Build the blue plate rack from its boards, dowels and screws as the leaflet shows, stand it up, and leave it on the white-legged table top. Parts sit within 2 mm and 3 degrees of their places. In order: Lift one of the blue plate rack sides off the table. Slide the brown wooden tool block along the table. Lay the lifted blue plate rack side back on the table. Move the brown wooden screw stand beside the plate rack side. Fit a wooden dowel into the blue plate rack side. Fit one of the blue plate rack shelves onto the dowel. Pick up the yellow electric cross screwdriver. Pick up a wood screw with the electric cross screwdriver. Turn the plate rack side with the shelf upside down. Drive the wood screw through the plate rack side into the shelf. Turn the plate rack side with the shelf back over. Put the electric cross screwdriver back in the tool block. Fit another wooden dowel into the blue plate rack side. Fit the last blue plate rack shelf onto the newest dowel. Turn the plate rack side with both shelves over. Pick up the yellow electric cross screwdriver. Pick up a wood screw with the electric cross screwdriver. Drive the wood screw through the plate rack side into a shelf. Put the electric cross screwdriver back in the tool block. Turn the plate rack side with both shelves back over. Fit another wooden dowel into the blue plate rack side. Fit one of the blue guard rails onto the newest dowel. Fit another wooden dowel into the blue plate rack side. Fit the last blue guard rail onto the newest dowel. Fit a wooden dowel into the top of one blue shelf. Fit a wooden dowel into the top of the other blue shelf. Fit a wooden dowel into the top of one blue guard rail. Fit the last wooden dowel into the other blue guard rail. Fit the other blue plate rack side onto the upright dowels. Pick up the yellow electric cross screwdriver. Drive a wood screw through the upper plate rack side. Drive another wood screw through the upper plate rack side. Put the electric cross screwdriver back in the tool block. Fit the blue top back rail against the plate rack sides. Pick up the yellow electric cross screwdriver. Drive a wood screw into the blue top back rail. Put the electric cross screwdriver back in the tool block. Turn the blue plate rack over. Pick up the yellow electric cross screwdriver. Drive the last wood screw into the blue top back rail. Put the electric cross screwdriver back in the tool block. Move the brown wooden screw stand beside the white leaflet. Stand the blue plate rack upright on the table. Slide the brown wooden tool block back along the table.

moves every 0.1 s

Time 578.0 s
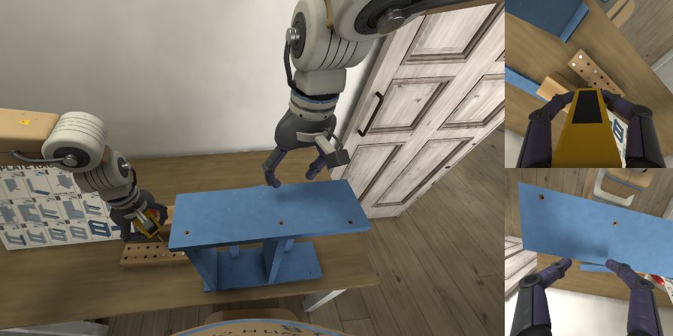C548 R521576311500600500404500472052t500465646i500534647e571491290 L434630311501600499436500423035t500525645i500474646e393532291

L501498500
hold
hold
hold
L502499498
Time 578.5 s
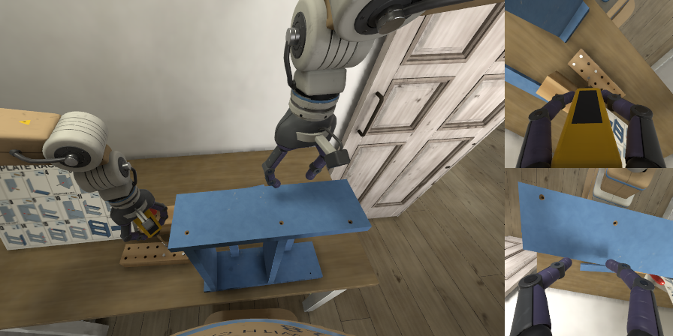C548 R521576311500600500404500472052t500465646i500534647e571491290 L434630311501600499436500423035t500525645i500474646e393532291

L502501498
L501502499
L501501499
L501501499
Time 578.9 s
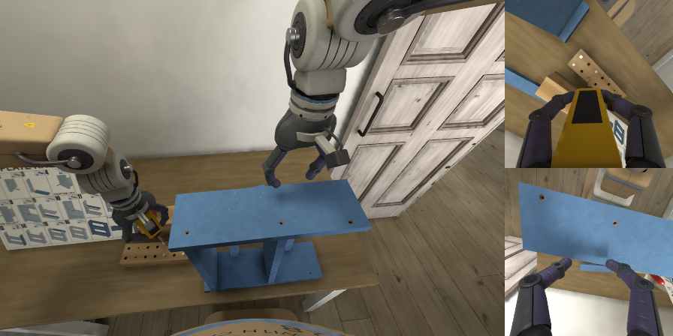C548 R521576311500600500404500472052t500465646i500534647e571491290 L434632311501600499436500423035t500525645i500474646e393533291

L501502498
hold
hold
hold
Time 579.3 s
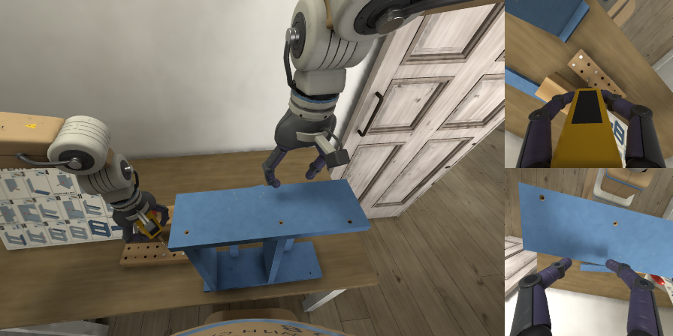C548 R521576311500600500404500472052t500465646i500534647e571492290 L434632311501600500436500423035t500525645i500474646e393533291

L501500499
L501497499
L501493499
L501490499
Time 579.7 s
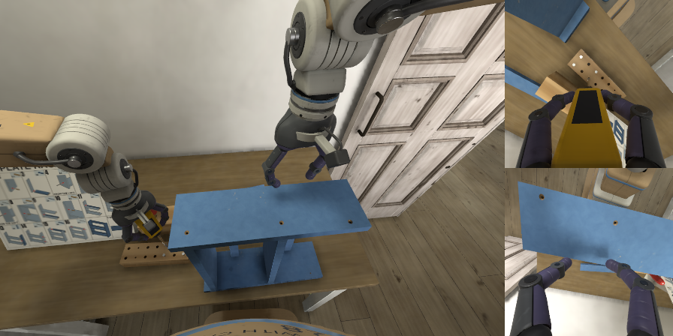C548 R521576311500600500404500472052t500465646i500534647e571492290 L434631311501600499436500423035t500525645i500474646e393533291

L501488498
L501485498
L501483499
L501488499
